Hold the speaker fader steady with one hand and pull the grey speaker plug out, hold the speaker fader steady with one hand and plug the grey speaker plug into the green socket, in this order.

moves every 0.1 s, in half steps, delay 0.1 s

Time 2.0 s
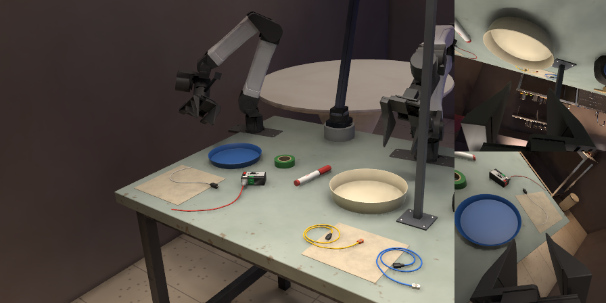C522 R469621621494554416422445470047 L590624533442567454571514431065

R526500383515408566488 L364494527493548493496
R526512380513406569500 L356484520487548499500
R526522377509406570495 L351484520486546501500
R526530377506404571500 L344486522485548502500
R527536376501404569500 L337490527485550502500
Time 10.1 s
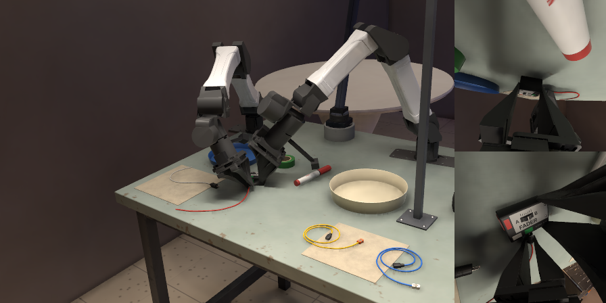C522 R499647552543586472584451478013 L510648560440578518479507402039

R481498529502498510500
R479500529
R480498531506500508500
hold
R484498529
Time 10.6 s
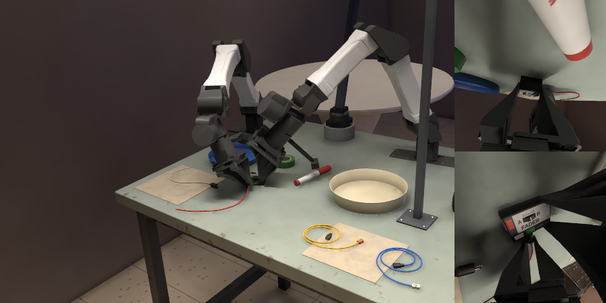C522 R498647552542586470585452479013 L510648560440578518479507403039

hold
R487498534510500507500 L587574509504496457500
R501498564523502502500 L598588473494486454500
R520500600538504494500 L609600429479474448500
R537498649562504486500 L604594375463462452500
R555494692585502478500 L597582320446448458500
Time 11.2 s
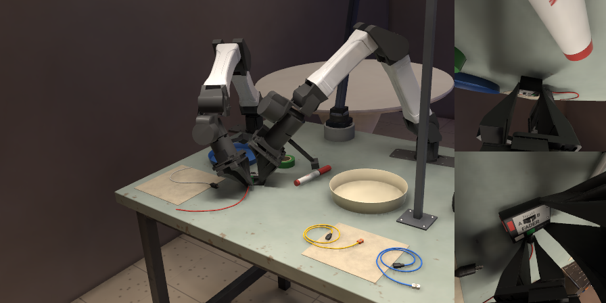C522 R499647553541586470585452479013 L510648559439578517480506402039

R569484729608502472500 L597568271431436463500
R580474759627500465500 L597554233419424467500
R582470763630500465500 L598552228417424467500
R572472743620500467500 L600556244421428465500
R550486679587502477500 L604578319444448457500
R521496601546502491500 L607596408472470450500
R497488524509504502500 L597584492499492453500
R478474458476504511500 L586568560521510460500
R474470446471504514500 L584564572525512461500
R477472449 L576558565524512465500
R485480472485504511500 L545534536513506480500
R494488495495504506500 L517508502504500493500
R494490500497504506500 L513502495501498496500
R494490500 L513502495
L513502498
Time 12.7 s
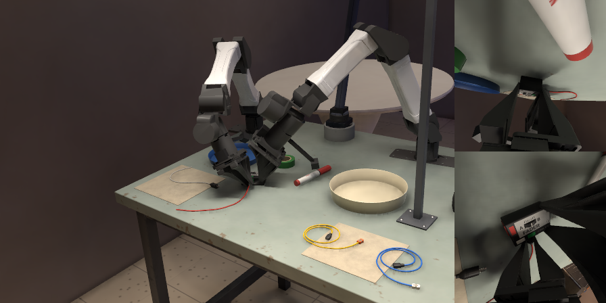C522 R499647554541586469585452479013 L510647560439577519479507403039

L513502501500500494500
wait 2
R499494499500502503510 L508496500500500497510
R503496500500500500500 L504492501500500500517
R504496504504500498500 L507490501
R503496511506498497500 L510490501501502499500
R499490516511498494500 L526482502501502496500
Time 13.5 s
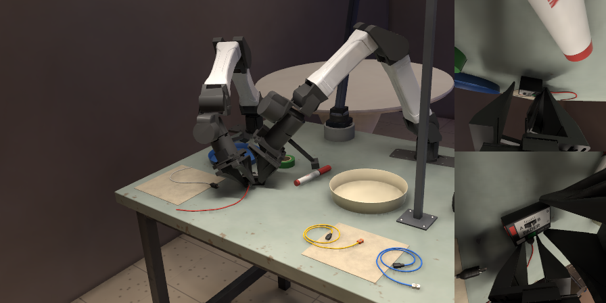C522 R500647554541586469585452479023 L510647560439577519479507403056

R491480519514496491513 L545470501504504493508
R478454518514494491500 L558448502504504493500
R464434518512494490522 L565422497504504496511
R447414525508496491500 L569404493503504500500
R440400529505498491518 L572400490503504503500
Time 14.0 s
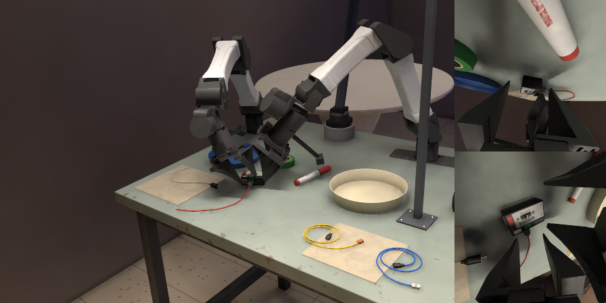C522 R497641553542586472585451479057 L515644559441579519479508403075

R445408531503500494500 L570414491
R457430529503500494500 L566438496503504500500
R479464529 L554466503
hold
R505510521511496491500
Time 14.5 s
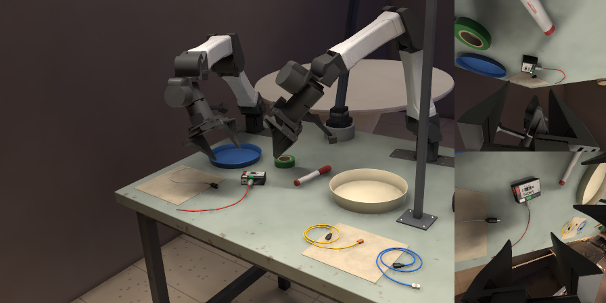C522 R485622554540585466585452479075 L522627556437576518479506402075

hold
hold
hold
L519498506
hold
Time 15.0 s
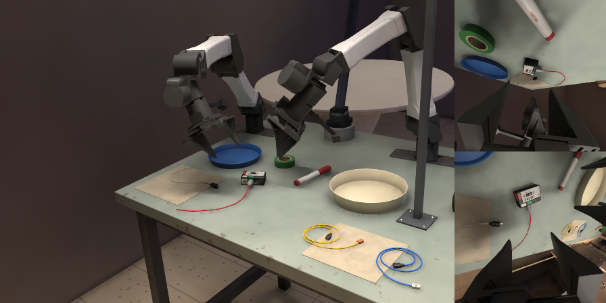C522 R486622556541585469585451479075 L524628556439577519479507403075

hold
hold
hold
hold
hold
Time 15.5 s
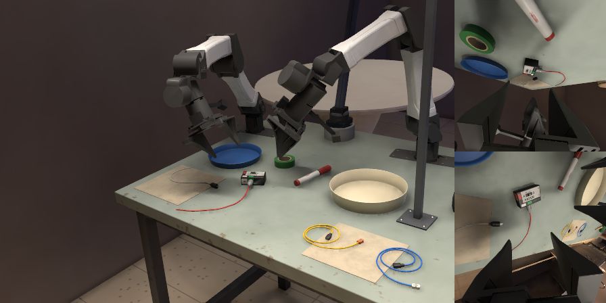C522 R486622556541585469585451479075 L524628556439577519479507403075

done
